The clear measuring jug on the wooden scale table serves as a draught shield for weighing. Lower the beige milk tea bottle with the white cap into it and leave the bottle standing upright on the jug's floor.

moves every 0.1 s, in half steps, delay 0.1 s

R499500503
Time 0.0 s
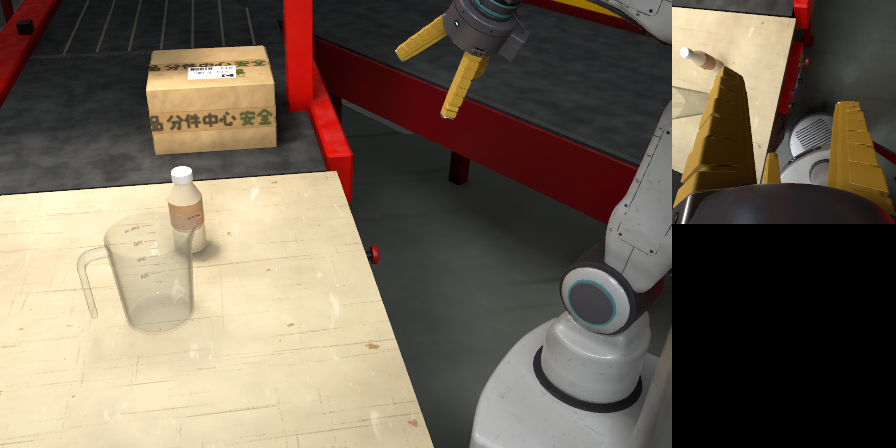C533 R537597490467588535581508558101e602562423

R499502503
hold
Re502492499
Re503486498
Re504482495
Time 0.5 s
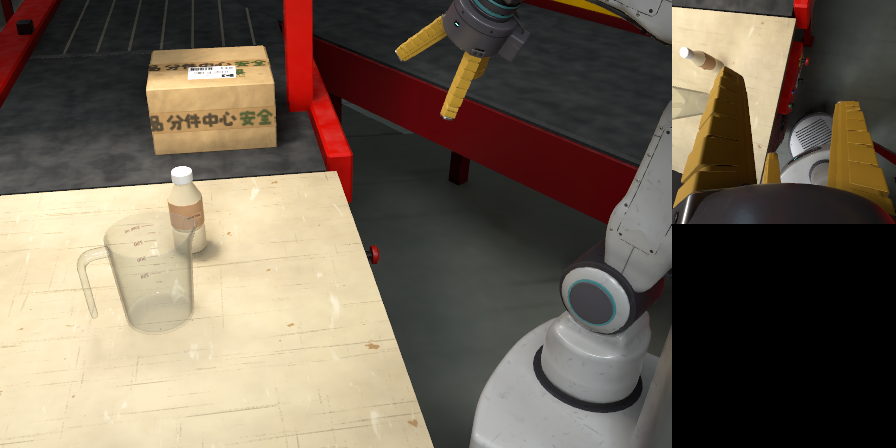C533 R537597490467588535581508558101e602561423

Re504480495
Re504476495
Re504474495
Re504470495
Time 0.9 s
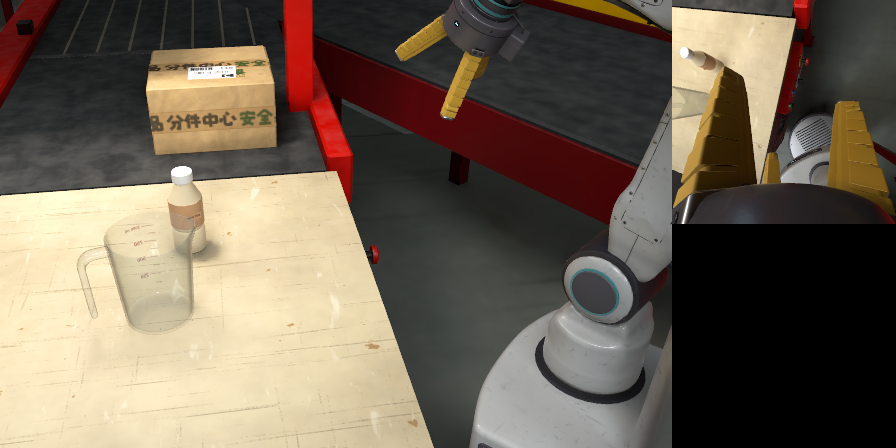C533 R537597490467588535581508558101e603557422

Re504468495
Re502464496
Re503462498
R499502503e502460499
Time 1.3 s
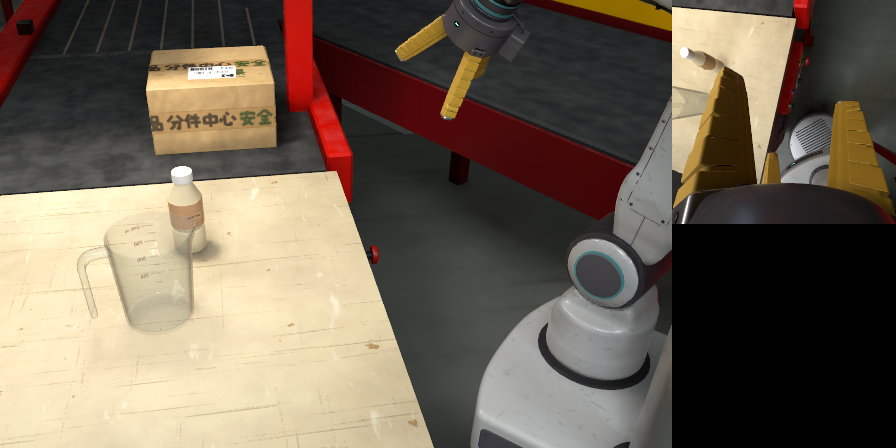C533 R537597490467588535581508558101e604550421

Re502460499
Re500460500
Re500460500
Re498458501
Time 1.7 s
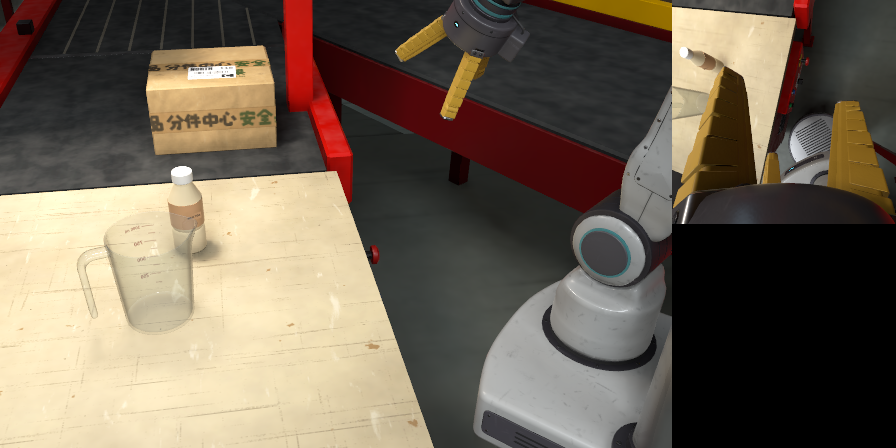C533 R537597490467588535581508558101e604542421

Re498456504
Re496456505
Re496456505
Re494456506
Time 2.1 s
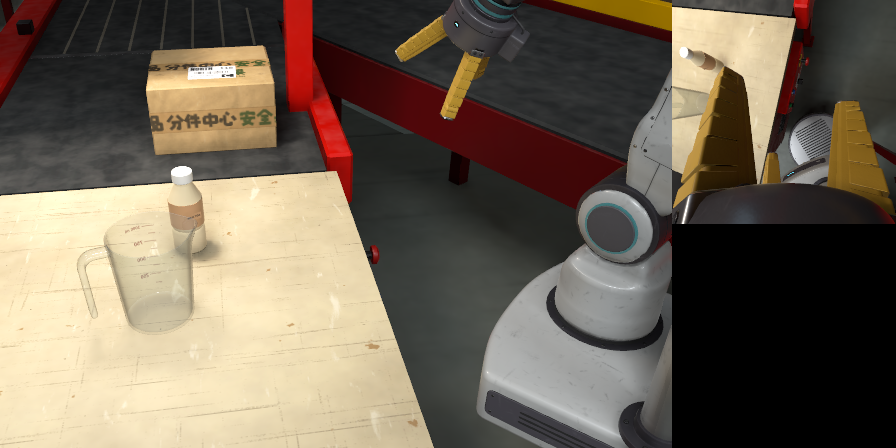C533 R537597490467588535581508558101e603532422

Re493456507
Re491456508
Re490456511
Re489456512
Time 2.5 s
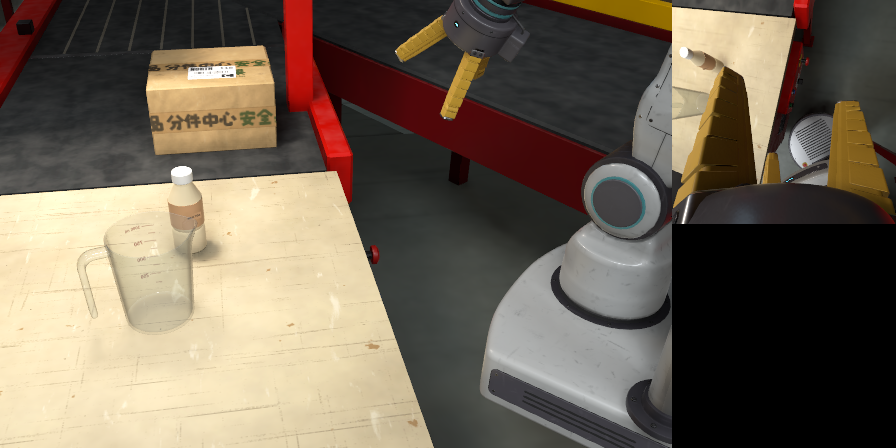C533 R537597490467588535581508558101e601523424

Re489456512
Re487456513
R500500500e487460513
Re489468512
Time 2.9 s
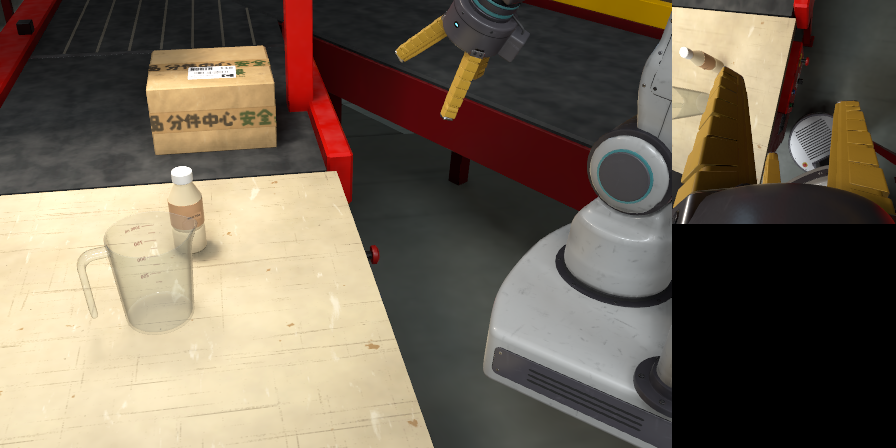C533 R537597490467588535581508558101e599514426

R499498503e490474511
R499498503e491480508
Re494484506
hold
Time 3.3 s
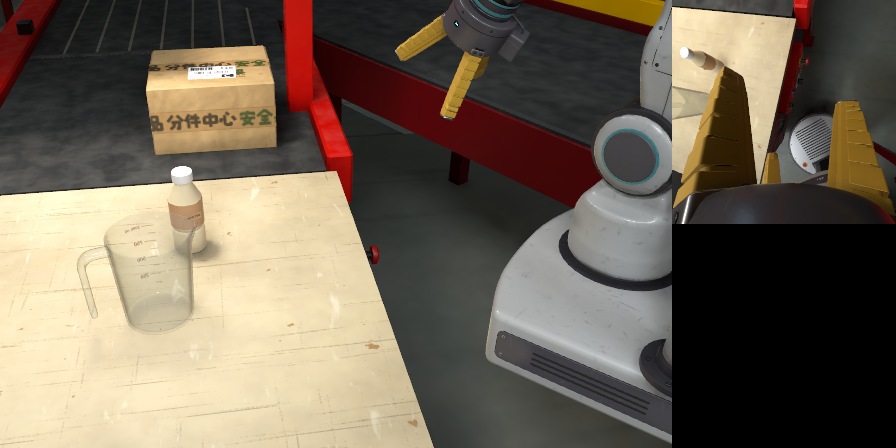C533 R537597490467588535581508558101e596507429

hold
hold
hold
R464510504493506504465
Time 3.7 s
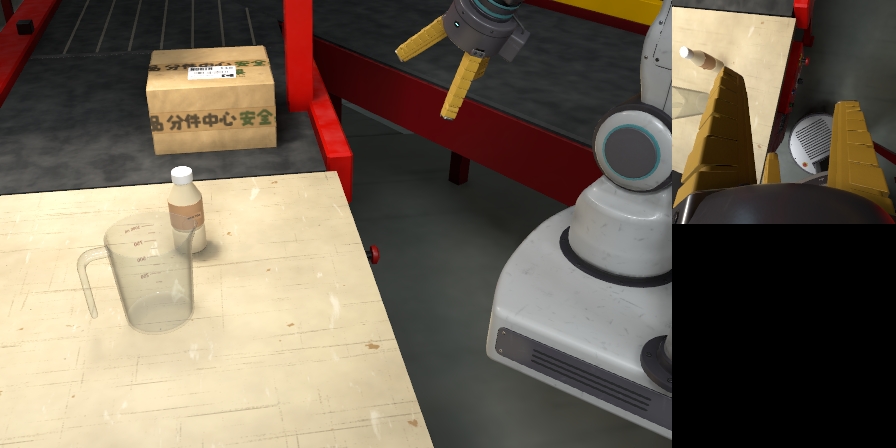C533 R538597490467588535581508558101e596507429

R429522507486512509500
R404530509482516509500
R396530507482518509500
R392530504482522509500
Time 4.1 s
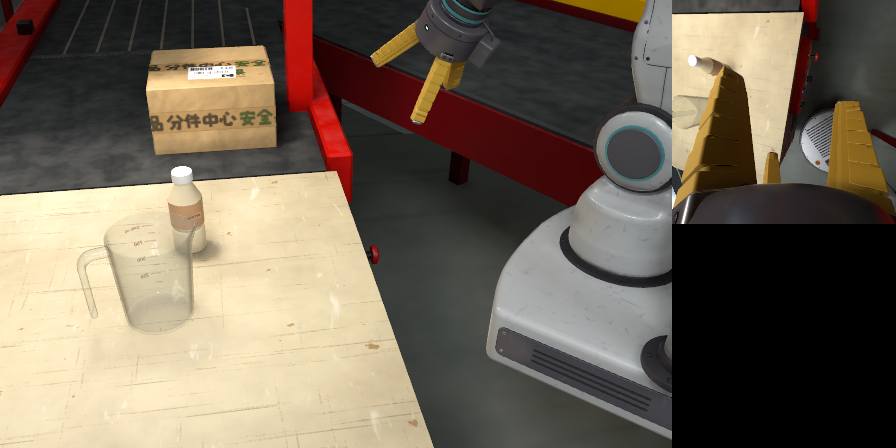C533 R526601491465589530584515551101e586507438

R392532504480524510500
R392532504482526509500
R392532504482526509500
R393530503482528509500
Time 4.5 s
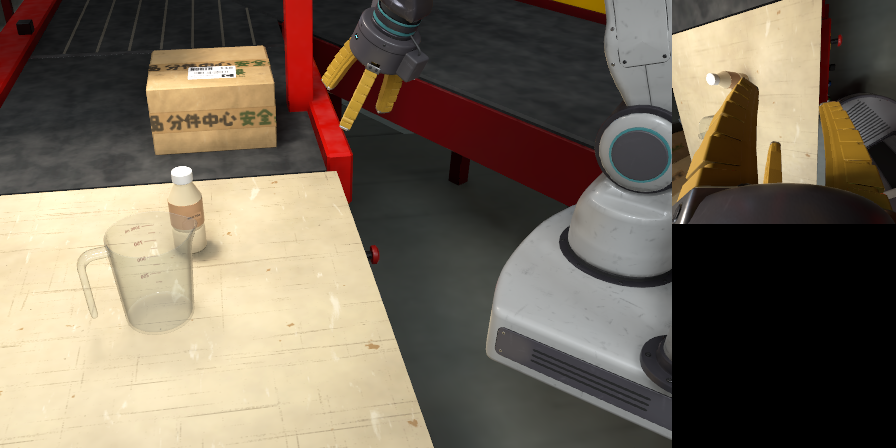C533 R503608493465591524591526533074e568511450

R393530503481530507500
R394530505483532506500
R394532505483532506500
R396530504483532506500
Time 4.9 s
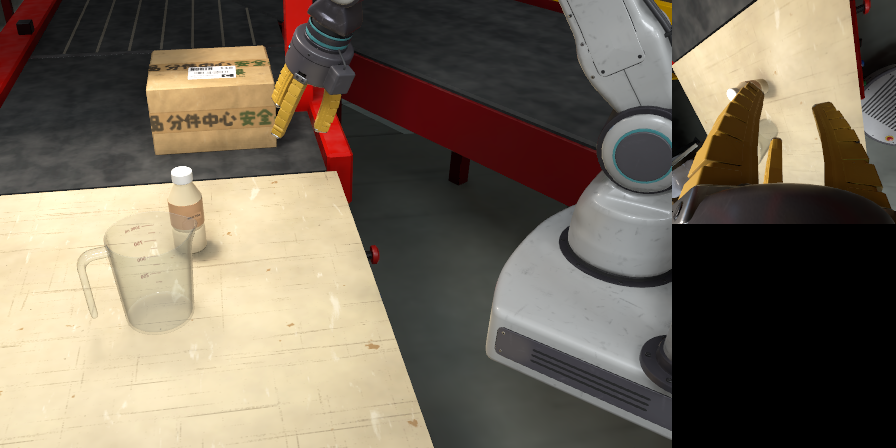C533 R481614494466592519594533509066e550521456

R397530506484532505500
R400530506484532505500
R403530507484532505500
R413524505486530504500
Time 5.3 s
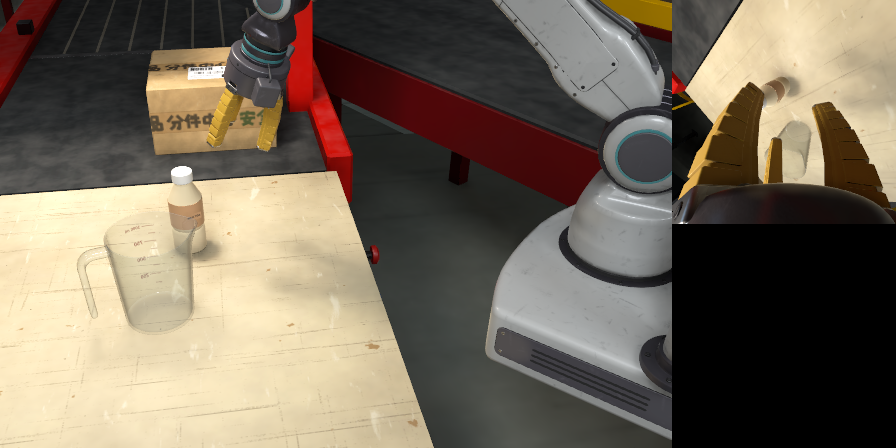C533 R459621496467593515592535482066e534536461

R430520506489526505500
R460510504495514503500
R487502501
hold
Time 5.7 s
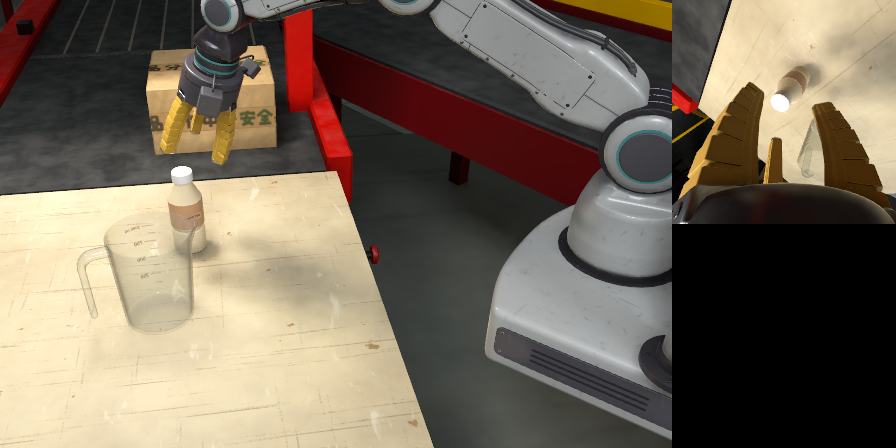C533 R444626497469594514586534463066e523552463

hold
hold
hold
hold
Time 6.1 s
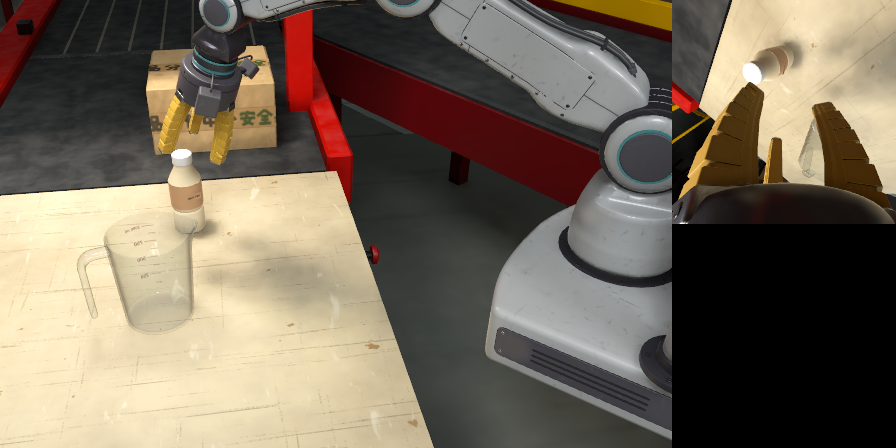C533 R444626497468594514586535464066e523552463

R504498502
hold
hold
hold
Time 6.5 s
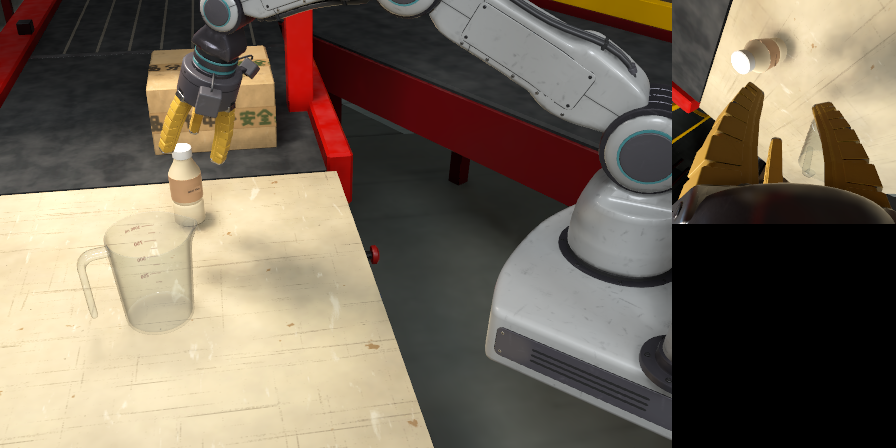C533 R444626497468594514586535464066e523551463

R494502532500506500500
R485506559500510500500
R487510558
R490506540500504500500
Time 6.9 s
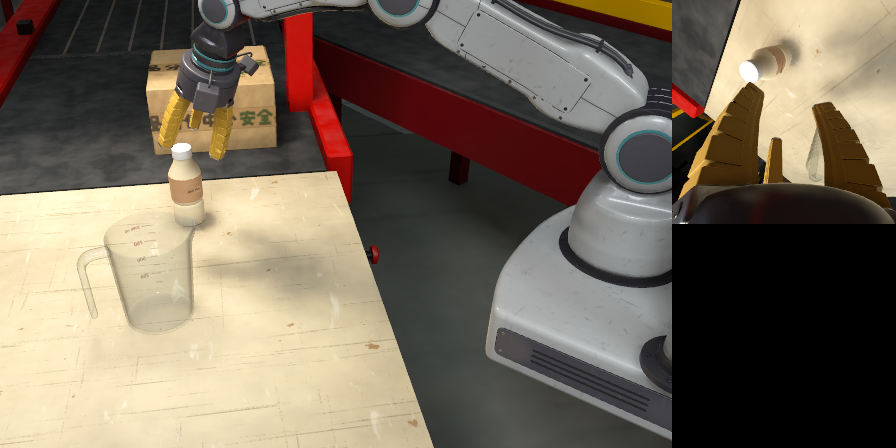C533 R443626503468594515585535460066e521558466

R493502530500504500500
R493504530500504500500
R495504529501504502500
R498502520e488572515
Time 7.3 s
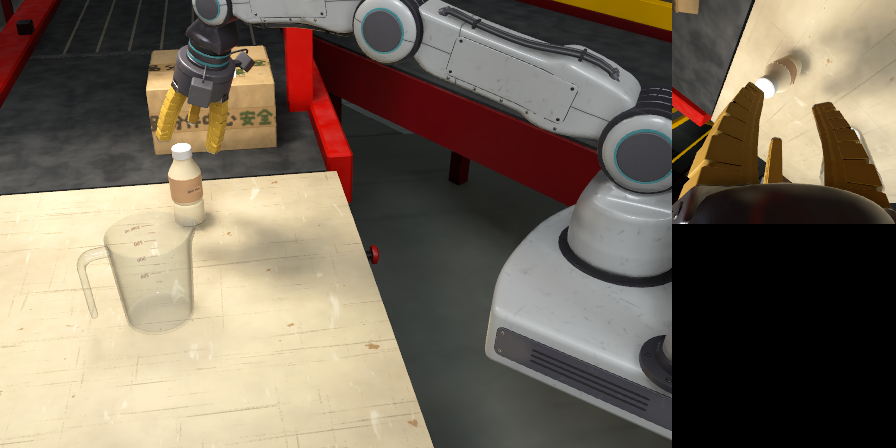C533 R440627510469594516584534458066e519570471

R501498509e491558508
Re495528503
hold
hold
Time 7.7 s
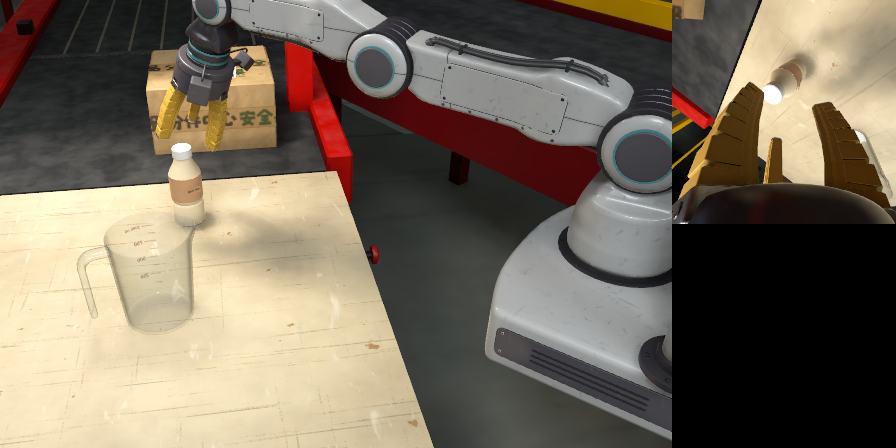C533 R440628513469594516583535457066e517581472

R495508510502502503500e507464500
R495516518504504510500e512428500
R497518521506504513500
R496522519505502511500
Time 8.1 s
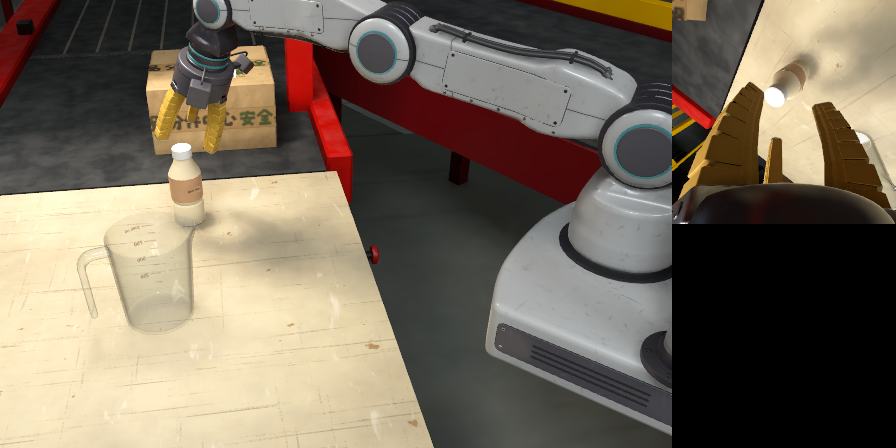C533 R439630514466593518582538456066e518574472

R491530520505502508500
R492542517504502507500
R493542511
R496532505501500502500
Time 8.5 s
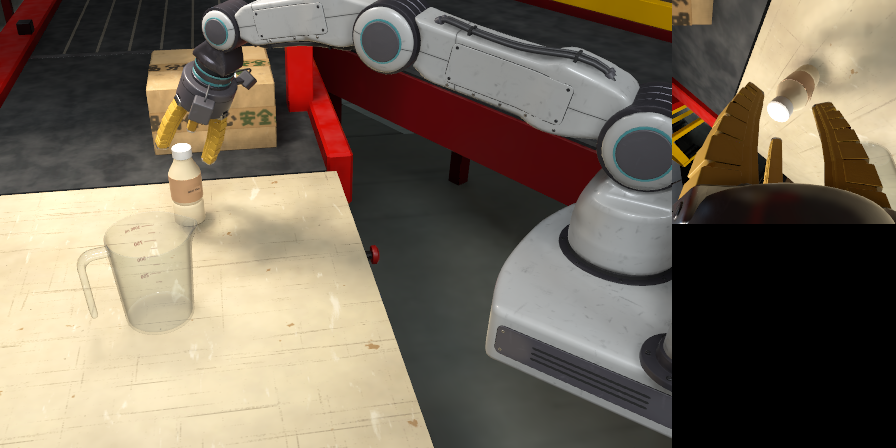C533 R437637518461590521578544457066e519573473

R499518503
hold
hold
R502498499500500500460
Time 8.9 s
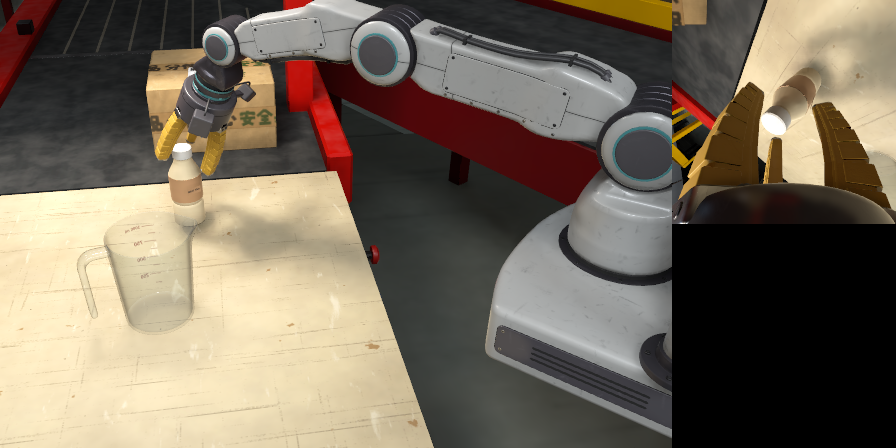C533 R436641519460589522578545457066e518577474

R502498499500500500460
R502498499500500500460
hold
R501498502500500500460
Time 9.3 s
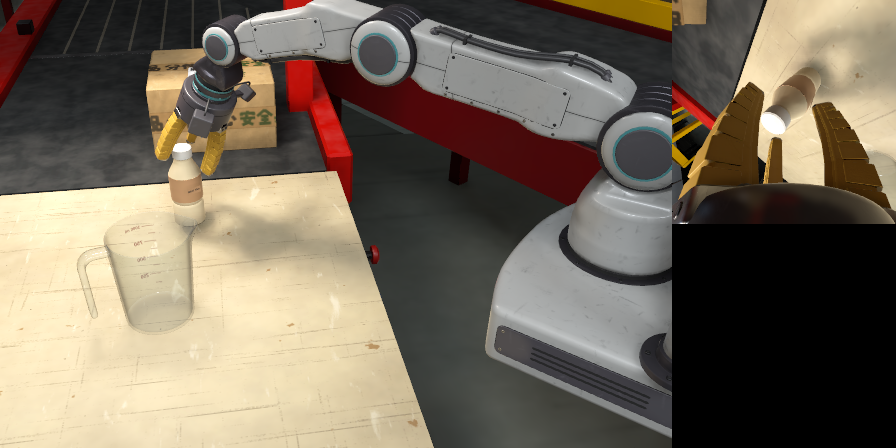C533 R436641518461589522578545457065e518577474

R501498502500500500460
R503500501500500500460
R503500501500500500490
R503500501500500500490
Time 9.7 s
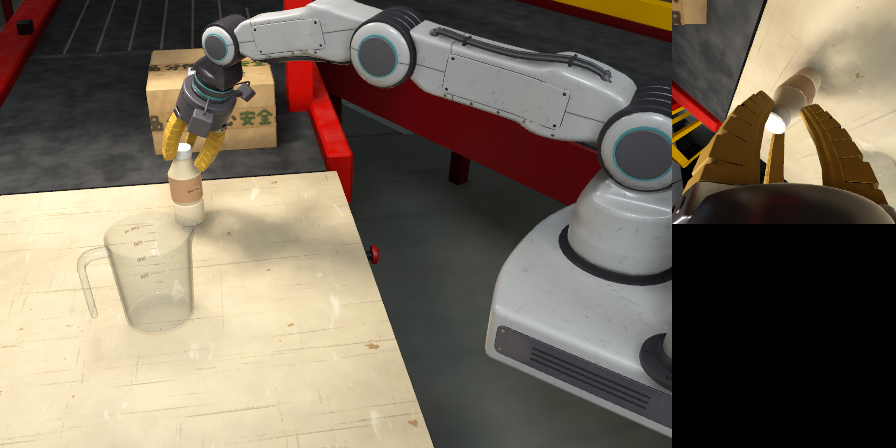C533 R436641519461589522578545457040e518577474

R503500501500500500490
R501500502500500500490
R501502502500500500490
R501502502500500500490
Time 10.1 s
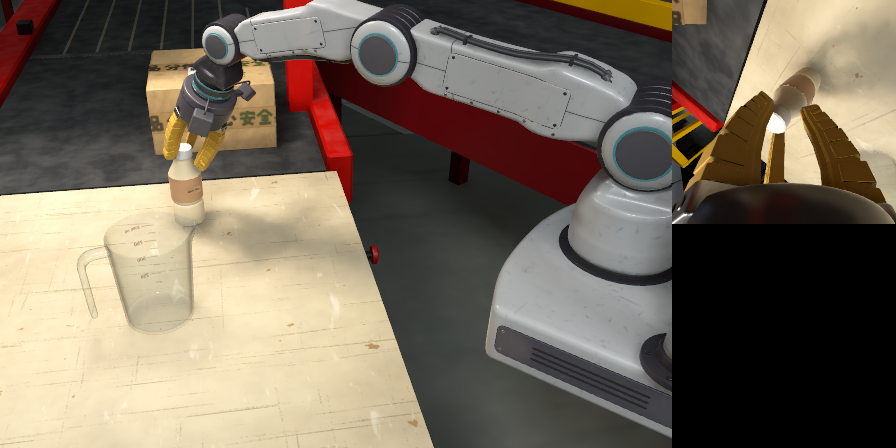C533 R436641519461589522578545457038e518578474

hold
hold
hold
hold
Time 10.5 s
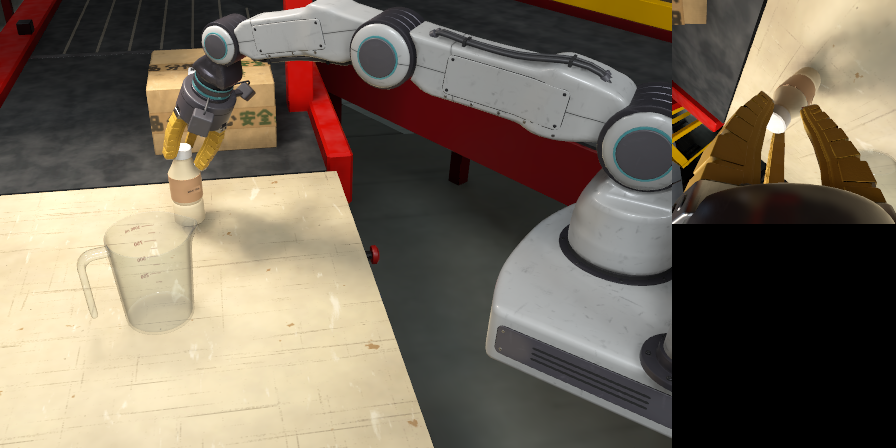C533 R436641519461589522578545457038e518578474

R504476500
R508450497
R505418490
R507408474501496502500
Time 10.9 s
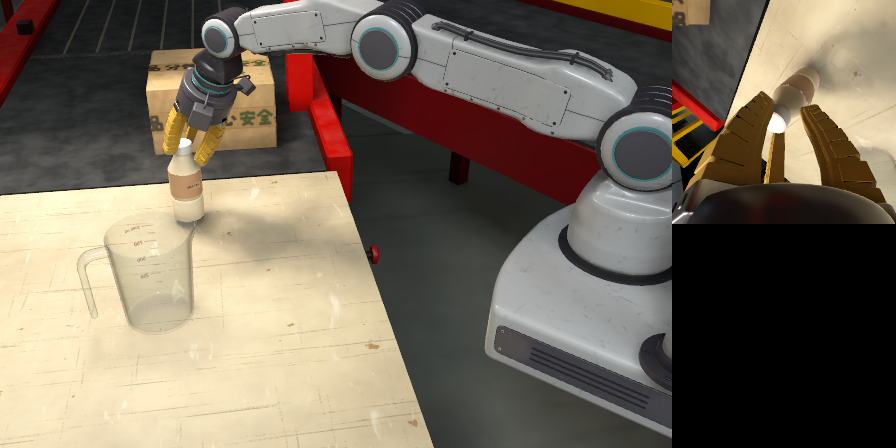C533 R437636518461589522578545457037e519574473

R505404459501494502500
R505408447500492500500
R502410440500492500500
R502414435500490500500
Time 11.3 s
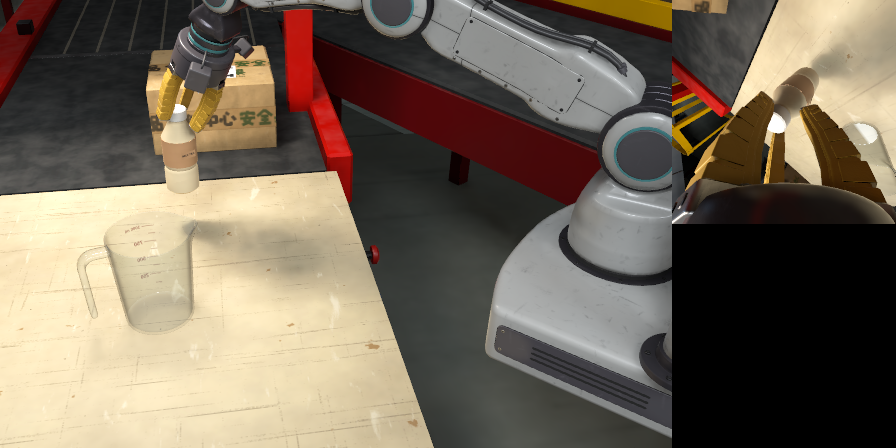C533 R438618510460589520580545460037e522558469

R501424426500488500500
R497436417500486500500
R496452408500486500500
R495468402500484500500
